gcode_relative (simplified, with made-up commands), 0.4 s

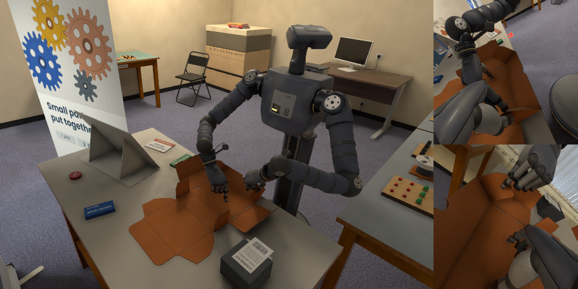R 510 1 815, 1 0 -100, 12 99 0, 61, tips 15 -5 125, 14 97 126, 7 45 63, -10 43 56, -22 42 51. L 434 140 880, -20 -1 -98, -19 98 3, 0, tips 15 -39 124, 17 -50 125, 7 -44 68, -10 -40 60, -21 -39 54. Base. Camera 1130 634 1559, -60 -64 -49, -74 67 3

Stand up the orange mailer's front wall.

T1 G91 G1 X0.0 Y0.0 Z0.0 A0.0 B0.0 C0.0 S46.0
T2 G91 G1 X32.6 Y0.4 Z-13.5 A-0.1 B7.2 C-0.3 S0.0
T2 M100 (middle) 0.0 -0.1 -3.4
T2 M100 (ring) 0.1 -0.8 -1.4
T2 M100 (little) -0.3 -0.8 -1.5
